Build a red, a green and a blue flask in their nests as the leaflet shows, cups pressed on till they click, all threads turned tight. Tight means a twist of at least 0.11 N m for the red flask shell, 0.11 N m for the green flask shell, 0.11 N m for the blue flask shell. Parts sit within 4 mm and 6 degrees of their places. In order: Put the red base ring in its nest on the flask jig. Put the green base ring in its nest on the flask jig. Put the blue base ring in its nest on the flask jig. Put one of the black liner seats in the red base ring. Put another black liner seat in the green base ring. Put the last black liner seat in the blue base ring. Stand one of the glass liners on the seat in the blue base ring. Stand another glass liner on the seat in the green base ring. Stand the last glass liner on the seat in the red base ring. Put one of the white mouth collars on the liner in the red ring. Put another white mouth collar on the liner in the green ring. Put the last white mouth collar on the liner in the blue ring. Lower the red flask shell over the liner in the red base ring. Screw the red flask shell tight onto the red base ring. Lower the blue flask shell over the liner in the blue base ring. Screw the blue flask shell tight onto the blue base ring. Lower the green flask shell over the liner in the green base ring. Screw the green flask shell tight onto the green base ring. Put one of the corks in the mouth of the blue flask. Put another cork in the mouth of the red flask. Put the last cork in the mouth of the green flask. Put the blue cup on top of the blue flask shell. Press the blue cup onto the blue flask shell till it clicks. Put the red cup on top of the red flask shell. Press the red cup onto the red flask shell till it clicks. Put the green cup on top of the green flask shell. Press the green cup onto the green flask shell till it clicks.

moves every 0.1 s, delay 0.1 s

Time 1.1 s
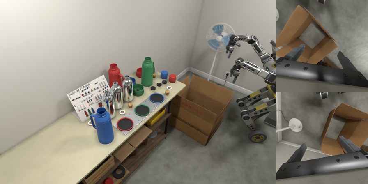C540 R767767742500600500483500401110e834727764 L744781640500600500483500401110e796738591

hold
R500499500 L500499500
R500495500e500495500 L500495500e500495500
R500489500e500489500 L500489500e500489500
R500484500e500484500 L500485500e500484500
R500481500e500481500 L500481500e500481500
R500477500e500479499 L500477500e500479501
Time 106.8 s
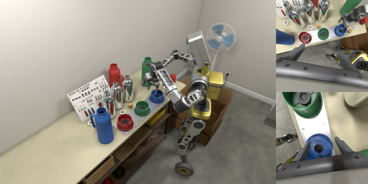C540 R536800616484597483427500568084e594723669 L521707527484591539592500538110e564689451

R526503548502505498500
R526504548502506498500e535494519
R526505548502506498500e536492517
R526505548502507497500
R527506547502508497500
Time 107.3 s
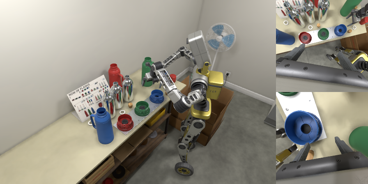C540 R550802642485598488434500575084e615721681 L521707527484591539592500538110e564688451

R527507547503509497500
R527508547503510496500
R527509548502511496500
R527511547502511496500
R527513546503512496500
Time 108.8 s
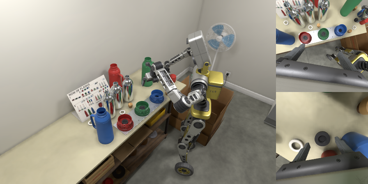C540 R578820689497600499469500595084e638722685 L521707527484591539592500538110e564688451

R498517501
R498518500
R499514500
R500508500
hold
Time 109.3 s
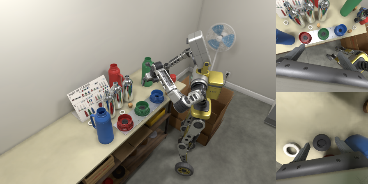C540 R577827689497600499469500595084e634725685 L521707527484591539592500538110e564688451

hold
R500500500500500501460
R500500500500500501460
R500500500500500500460
R500500500500500500490
R500500500500500500490
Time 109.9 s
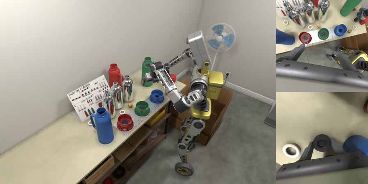C540 R577827689496600499469500595057e634726685 L521707527484591539592500538110e564688451

R500500500500500500490
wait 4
R500488500
R499477498500499500500
R495471489500496500500
R490472477500492499500
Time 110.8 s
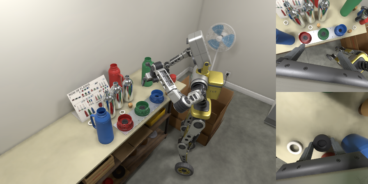C540 R577821688496600499468500595057e637724685 L521707528484591539592500538110e564688451

R484475466500490499500
R481478459500489500500
R481481456500489500500e483494499
R482483455500489500500
R483484454500490500500
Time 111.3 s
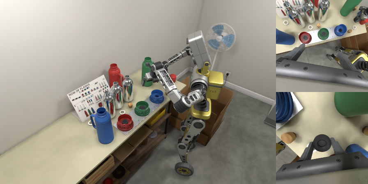C540 R568808668497600499450499587057e633720685 L521707527484591539592500538110e564688451

R483484453499491500500
R483485454499491500500
R484486453500491500500
R484487452500492500500e465497488
R484489452500492500500e464496486
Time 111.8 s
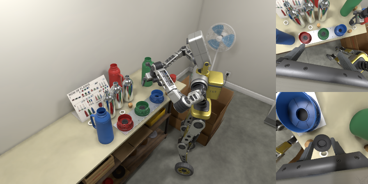C540 R559800643497600498436499577057e619720682 L521707528484591539592500538110e564688451

R483492452499492500500e462498482
R482497454499493500500
R484509461500494500500
R488522470500495500500
R493530484
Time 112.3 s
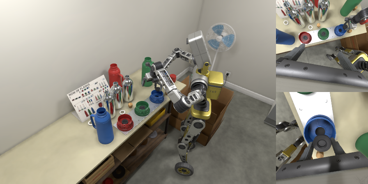C540 R550800620498600498426500568057e599720672 L521707527484591539592500538110e564688451

R498532495
R500526500
R501517501500499500500
R500510501
R500505500
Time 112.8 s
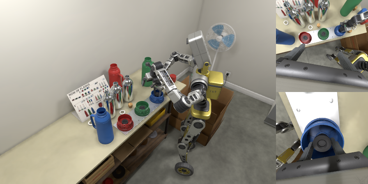C540 R549814617498600497425500566057e594728667 L521707527484591539592500538110e564688451

R500502500
hold
hold
R500506501
R500511501499500501500
R500512500
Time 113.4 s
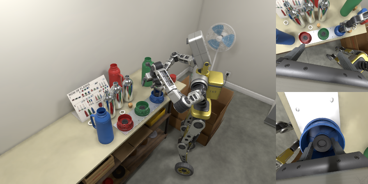C540 R549815617498600497425500566057e594729667 L521707527484591539592500538110e564688451

R500510501
R500506500
hold
hold
R500501500500500500510
R500501500501500500509
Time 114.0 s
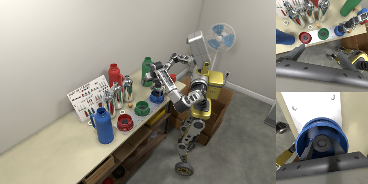C540 R549819617497600496425500566057e594731666 L521707527484591539592500538110e564688451

hold
hold
hold
hold
R500495500
R500484500
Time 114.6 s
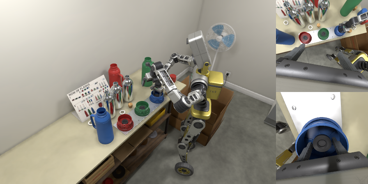C540 R549819617497600497425500566066e594731666 L521707527484591539592500538110e564689451

R500472500e502482506
R500465500
R493462500500501500500
R482462501500503500500
R472462502499504501509
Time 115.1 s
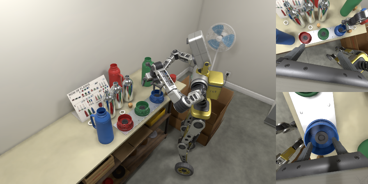C540 R547803617497600497426499567066e595723669 L521707527484591539592500538110e564688451

R466463502497506502500
R462464501495509505500
R459465501493510507500
R458466501493511509500
R457466500493511509500
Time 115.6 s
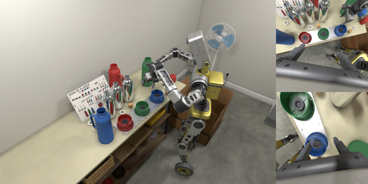C540 R527783619488599490436500577075e591716667 L521707527484591539592500538110e564688451

R457467499493510510500
R457467499493510510500
R456467499494509510500e488490487
R455468499495508510500e488488485
R455468498495508511500e486492483
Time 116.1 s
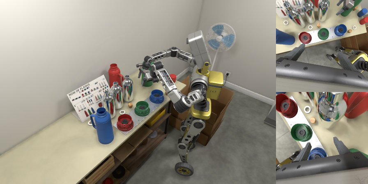C540 R503765618468593482452500588075e586712661 L521707528484591539592500538110e564688451

R455468498495508511500
R456469498495507511500
R455469497496507512500
R457473496496506512500
R461480495496506511500
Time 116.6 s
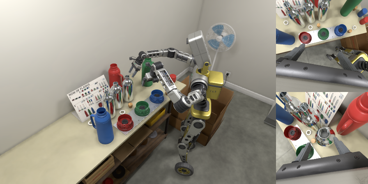C540 R479748617447583480464500593075e578709650 L521707528484591539592500539110e564688451

R472493496497505508500
R487507498
R497511500
R500507501500500501500
hold
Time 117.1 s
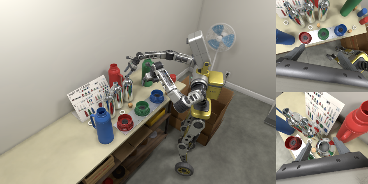C540 R470747616439577480469500595075e573710642 L521707528484591539592500538110e564688451

hold
hold
R501509500
R501518501
R501524501501499500500
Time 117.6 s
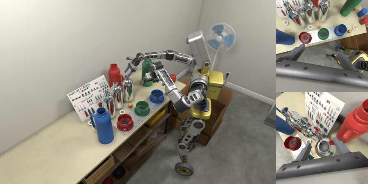C540 R470749616439576480469500595075e574711643 L521707527484591539592500538110e564688451

R500525501
R500521500500500500500
R500514500
R500507500
hold
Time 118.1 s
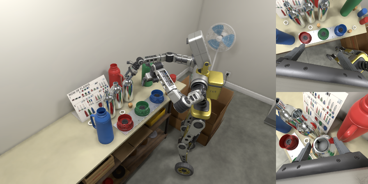C540 R470760616439577480469500595075e574717643 L521707527484591539592500538110e564688451

hold
R500500500500500500460
R500500500500500500460
R500500500500500500460
R500501500500500500490
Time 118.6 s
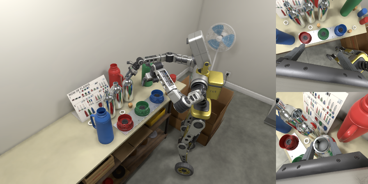C540 R470760616439576480469500595046e574717643 L521707527484591539592500538110e564688451

R500501500500500500490
R500501500500500500490
hold
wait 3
R500488499
R502476500500499500500
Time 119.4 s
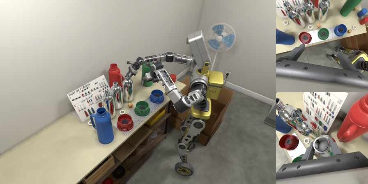C540 R470760616439576480469500595046e574717644 L521707527484591539592500538110e564688451

R514464500500495501500
R531463501500491501500
R544469503500489500500
R550475502500488500500
R553479500500488500500
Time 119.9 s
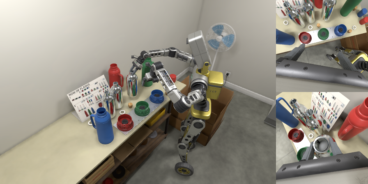C540 R482746617442577474458500591046e581710655 L521707528484591539592500538110e564688451

R555480499499488501500
R556482499499489501500e538494532
R556483499500489500500
R556484499500490500500
R556484499499490500500
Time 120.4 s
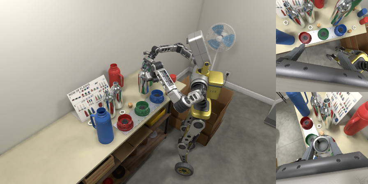C540 R514736616449577461439499579046e601707673 L521707528484591539592500538110e564688451

R556486500500491500500
R555489500500491500500
R552495499500492501500
R545502499499493500500
R527510500500495500500
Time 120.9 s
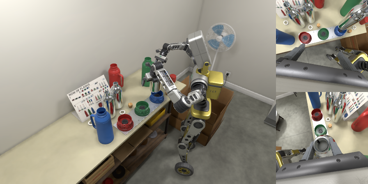C540 R543732615456577454427499569046e621708682 L521707528484591539592500538110e564688451

R510513500
R501510500
hold
hold
hold
R500505500499500500500
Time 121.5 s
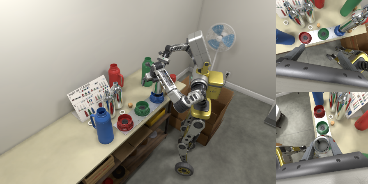C540 R547736615457577452425499566046e627710684 L521707528484591539592500538110e564688451

R501512500e504503501
R501516501499500500500e505503501
R501514501e506503502
R501512500
R501511500
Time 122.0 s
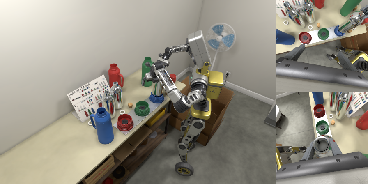C540 R547742616457576451425500566046e629712685 L521707528484591539592500538110e564688451

R500510500
R500508500
R500504500
hold
hold
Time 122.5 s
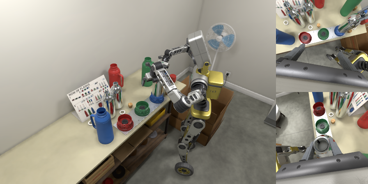C540 R547747615457576451425500566046e629714685 L521707527484591539592500538110e564688451

R500501500499500500519
hold
R500501500500500500500
hold
R501494500
R501483500
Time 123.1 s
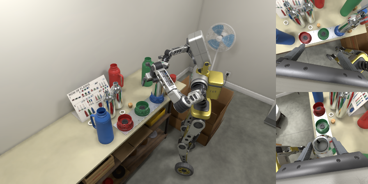C540 R547748616457576451425500566065e629714685 L521707527484591539592500538110e564688451

R500474503500501500500
R499469507501503499500
R498472520502508498510
R496482537503513497500
R494492550503515496500
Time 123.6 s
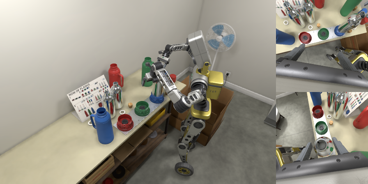C540 R547735620455577455429500571075e629710685 L521707527484591539592500538110e564688451

R492498555503516496500
R491501554503516496500e511498501
R490503553503516496500e506496500
R490504554503516495500
R489505554503516495500
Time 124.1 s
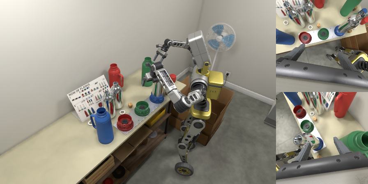C540 R543733648451583473453501588075e635709685 L521707527484591539592500538110e564688451

R489505550502515495500
R490506545502513496500
R492505536502511497500
R494504525501508498500
R496502515501505499500
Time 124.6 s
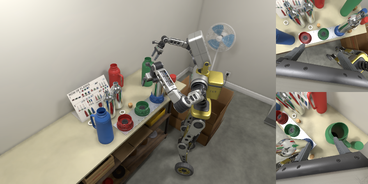C540 R538736673453587488477501597075e633709685 L521707528484591539592500538110e564688451

hold
hold
R500499500
hold
B500500503
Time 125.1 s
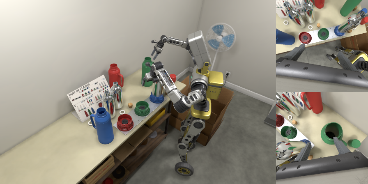C540 R537736677453588491481500598075e632709685 L521707527484591539592500538110e564688451

B500500510
B500500521
R499500499 L500500499 B500500532
B500500542
R499500499 L500500499 B500500552
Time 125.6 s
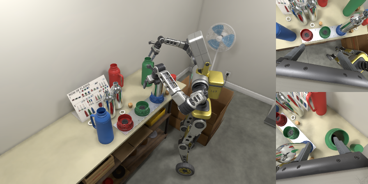C540 R530736671454588488475500597075e624709684 L523707521482591538590500544110e570688447

L500500499 B500500560
R500500499 B500500566
R500500499 B500500572
R500500499500499500500 B500500576
L501500499 B500500579
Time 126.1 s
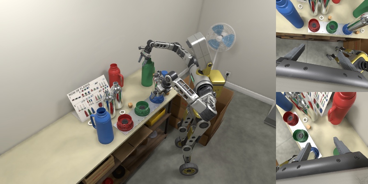C540 R503736639459588477451500587075e595709678 L535707492472591532576500565110e597689434

B500500579
B500500578
B500500576
B500500572
B500500567
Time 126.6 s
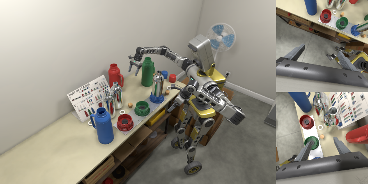C540 R484736597468588465427500569075e560709660 L558707465464591523553500585110e634689428

L499500501 B500500560
B500500551
R500500501 B500500542
B500500532
R500500501 B500500522
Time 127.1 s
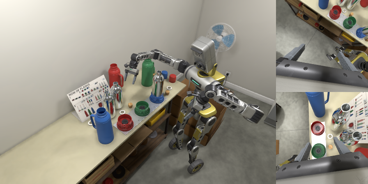C540 R479736566475588460415500553075e539709642 L577707452460591515536500593110e660689430

B500500510
R500500502500501500500 L499500501
hold
hold
hold
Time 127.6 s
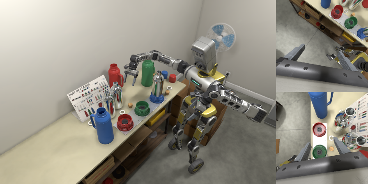C540 R479736563476588459414500552075e536709638 L579707451460591514533500594110e665688431

R492501506501503499500
R483503514503507498500
R474506522505510497500
R467507527505512497500
R463507530504514497500
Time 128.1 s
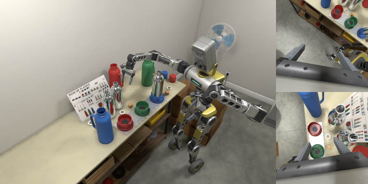C540 R470738570475591466421500561075e535708636 L579707450460591514533500594110e665688431

R461507530504514497500
R461507530504515497500
R463508528503515498500
R470511525502513499500
R477514520501510500500
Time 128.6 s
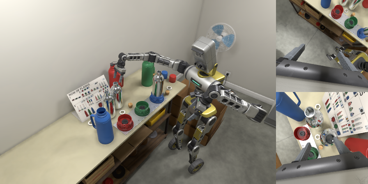C540 R450742585473594479440500580075e530707627 L579707450460591514533500594110e665688431

R487515511500506500500
R496513504
R500508500
hold
hold
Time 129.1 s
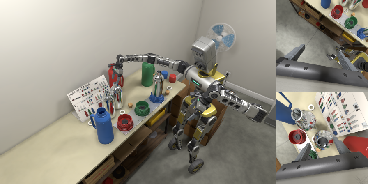C540 R446748590472594481445500584075e529709624 L579707450460591514533500594110e665689431

hold
hold
hold
R500500501
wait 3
R499508500
R499517499
R499524499
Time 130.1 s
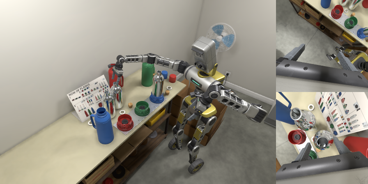C540 R446750590471594481445500584075e529710624 L579707450460591514533500594110e665688431

R500526500
R500521500
R500514500
R500507499500499500500
hold
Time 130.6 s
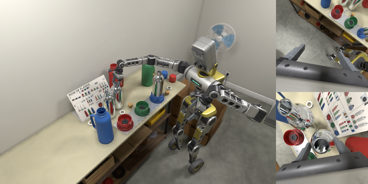C540 R446761590472594481445500584075e529714625 L579707450460591514533500594110e665688431

hold
R500500500500500500460
R500500500500500500460
R500500500500500500460
R500500500501500500460
